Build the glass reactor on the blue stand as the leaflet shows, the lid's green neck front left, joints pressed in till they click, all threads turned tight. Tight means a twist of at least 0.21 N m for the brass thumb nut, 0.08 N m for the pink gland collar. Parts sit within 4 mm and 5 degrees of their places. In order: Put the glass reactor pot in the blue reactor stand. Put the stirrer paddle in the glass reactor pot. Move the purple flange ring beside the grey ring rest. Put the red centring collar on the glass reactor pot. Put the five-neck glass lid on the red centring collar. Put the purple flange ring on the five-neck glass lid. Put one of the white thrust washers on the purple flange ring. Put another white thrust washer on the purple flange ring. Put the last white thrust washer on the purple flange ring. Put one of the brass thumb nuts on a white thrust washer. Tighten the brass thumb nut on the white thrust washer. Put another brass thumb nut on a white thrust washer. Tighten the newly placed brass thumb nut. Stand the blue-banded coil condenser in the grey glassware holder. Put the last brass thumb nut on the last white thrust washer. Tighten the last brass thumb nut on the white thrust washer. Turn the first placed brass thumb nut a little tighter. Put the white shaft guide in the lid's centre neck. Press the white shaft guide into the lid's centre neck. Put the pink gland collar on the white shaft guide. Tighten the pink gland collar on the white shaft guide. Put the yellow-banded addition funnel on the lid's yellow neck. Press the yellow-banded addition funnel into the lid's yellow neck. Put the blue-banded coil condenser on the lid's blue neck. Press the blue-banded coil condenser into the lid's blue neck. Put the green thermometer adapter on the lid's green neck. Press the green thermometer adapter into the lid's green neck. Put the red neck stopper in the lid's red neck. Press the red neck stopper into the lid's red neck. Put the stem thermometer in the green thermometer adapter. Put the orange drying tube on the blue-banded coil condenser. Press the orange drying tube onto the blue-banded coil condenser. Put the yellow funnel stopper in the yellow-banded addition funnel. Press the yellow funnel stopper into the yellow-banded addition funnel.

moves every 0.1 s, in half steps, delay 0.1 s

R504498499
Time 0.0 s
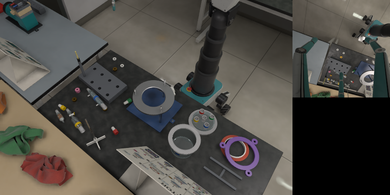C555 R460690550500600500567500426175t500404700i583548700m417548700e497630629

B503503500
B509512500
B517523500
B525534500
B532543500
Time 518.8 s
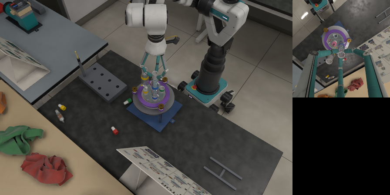C555 R505694414500600500469500405023t500483699i515511699m482507699e499651499

R502498501500544500500t500498500i502501500m498501500
R502498501500542502500t500497500i502501500m498501500
R504498499500538502500t500498500
R504498499500530500500t500498500i502500500m500501500
Rt500498500i502500500m500502500
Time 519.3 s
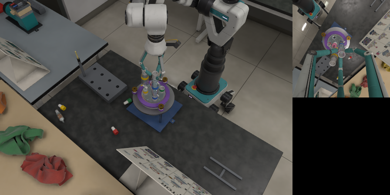C555 R505694414499600500444500417028t500480699i517512699m480508699e500650499

Rm500502500
Ri501500500m500502500
R504498501
Rt500499500
hold
Rt500504500i497497500m504498500
Rt500504500
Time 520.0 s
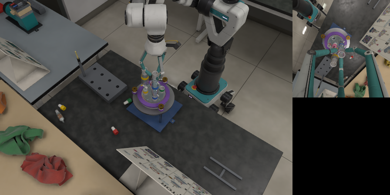C555 R505694414500600500441500419030t500479699i518511699m481510699e499651499

Ri497497500m504498500
Rt500504500i496498500m504498500
Ri496498500m500501500
Rt500504501i500501500
Rt500512496i483490493m518490493
Rt500523490i469482485m532481485
Rm530482486
Rt500525489i467480483m534480483
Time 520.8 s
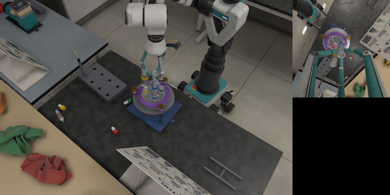C555 R505694414500600500441500419019t500485698i513508699m485509699e499651499

Rt500526489i465479482m536479482
hold
Rt500530487i461476478m540477478
Rt500533484i458474474m545474474
Rt500535483i456473472m547473472
R502496501i456473473
R502494501
R502492501
R502490501
R502488501
R502486501
R502484501
R502482501
R502480501
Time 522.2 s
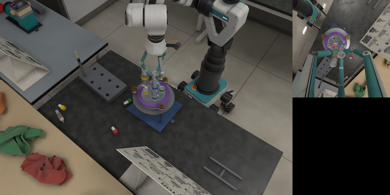C555 R505694414500600500441500419018t500486698i513508698m486509699e499650499

hold
R502478501
R503476503
R503474503
R506484501t500531487i457477476m541473476
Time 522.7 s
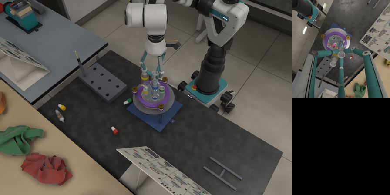C555 R505692415500600500441500419018t500486697i514506698m488511699e500649499

R505494497t500525490i463483482m532475482
R503492497t500529488i457483478m534471479
Rt500533485i452481473m538468475
Rt500534484i450479471m541467473
R504496501m541467473
